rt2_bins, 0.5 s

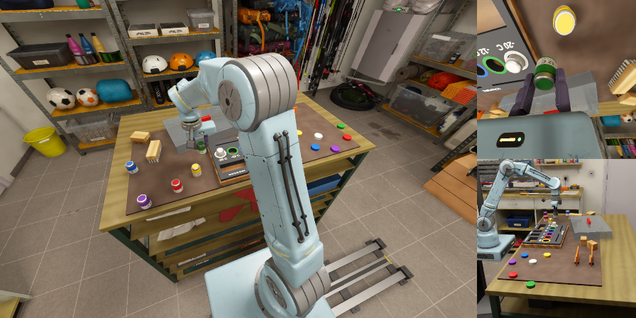R 542 131 109, 1 0 -100, 0 100 0, 33. Base. Camera 16 156 544, 66 -24 -71, -35 -94 0

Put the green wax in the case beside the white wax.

0 128 43 120 128 128 128 148 128 128 128
